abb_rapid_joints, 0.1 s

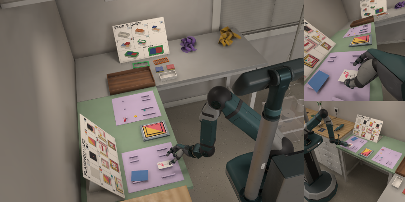R joints -52 47 134 -55 78, 344 418 53, -10 82 -56, 98 -2 -21, 33, tips 15 13 124, 15 80 125, 6 43 74. Torso joints 670. Base. Camera -620 607 1360, 74 -10 -67, -21 -97 -9
MoveAbsJ [-51.7,46.5,133.6,-55.2,78.2], vmax, fine, tool0;
g_MoveTo 33.1;
Set_thumb [14.8,13.4,124.3];
Set_index [15.3,79.6,125.2];
Set_middle [6.2,43.3,73.9];
Set_torso [669.8];
Set_base [0.0,0.0,0.0];

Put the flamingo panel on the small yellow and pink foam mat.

MoveAbsJ [-51.8,47.1,132.9,-54.9,78.2], vmax, fine, tool0;
g_MoveTo 33.0;
Set_thumb [14.6,12.8,124.4];
Set_index [15.4,79.7,125.1];
Set_middle [6.1,43.3,74.4];
